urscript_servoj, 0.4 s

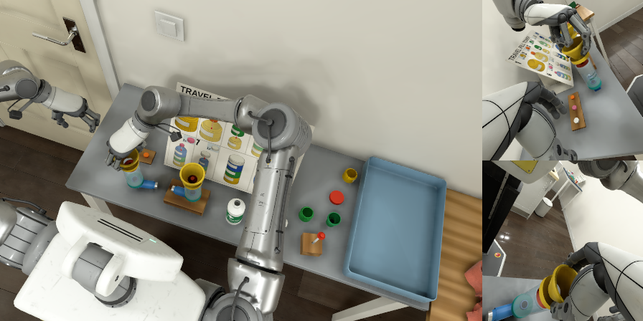R joints 109 18 -106 89 -19 45 77, 398 216 1024, 5 16 -99, -87 49 4, 39, tips 14 24 133, 26 80 135, 7 79 135, -11 46 60. L joints 11 106 -20 125 127 -45 -49, 446 409 996, 0 0 -100, -38 92 0, 62, tips 12 -11 134, 26 -89 135, 7 -90 135, -11 -43 71. Torso joints 730. Camera -1 -180 2070, 45 8 -89, 36 -93 9
servoj([1.8995, 0.3070, -1.8527, 1.5457, -0.3255, 0.7929, 1.3414]) # right
rq_move(158) # right
set_thumb([0.014, 0.024, 0.133]) # right
set_index([0.026, 0.080, 0.135]) # right
set_middle([0.007, 0.079, 0.135]) # right
set_ring([-0.011, 0.046, 0.060]) # right
servoj([0.2006, 1.8520, -0.3499, 2.1890, 2.2103, -0.7914, -0.8594]) # left
rq_move(103) # left
set_thumb([0.012, -0.011, 0.134]) # left
set_index([0.026, -0.089, 0.135]) # left
set_middle([0.007, -0.090, 0.135]) # left
set_ring([-0.011, -0.043, 0.071]) # left
set_torso([0.730])

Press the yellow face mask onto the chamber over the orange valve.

servoj([1.8699, 0.3063, -1.8556, 1.5480, -0.3374, 0.7710, 1.3217]) # right
rq_move(195) # right
set_thumb([0.015, 0.054, 0.125]) # right
set_index([0.024, 0.063, 0.131]) # right
set_middle([0.006, 0.060, 0.128]) # right
set_ring([-0.011, 0.045, 0.061]) # right
servoj([0.2013, 1.8505, -0.3499, 2.1883, 2.2091, -0.7926, -0.8582]) # left
rq_move(102) # left
set_thumb([0.012, -0.012, 0.134]) # left
set_middle([0.007, -0.089, 0.135]) # left
